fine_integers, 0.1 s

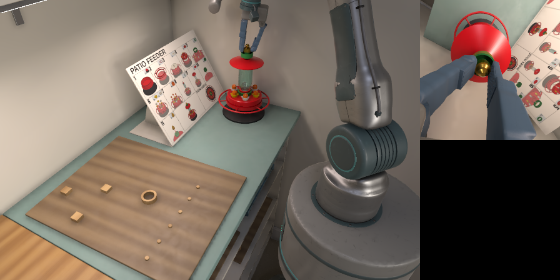R 489 -367 268, 9 3 -100, 95 30 10, 23. Base. Camera 64 645 694, 39 -69 -61, -88 -48 -1
48933,-36733,26834,18277,24859,1248,2319,0,0,0

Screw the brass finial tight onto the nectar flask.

48967,-36611,26875,18377,24788,1236,1350,14,4,2
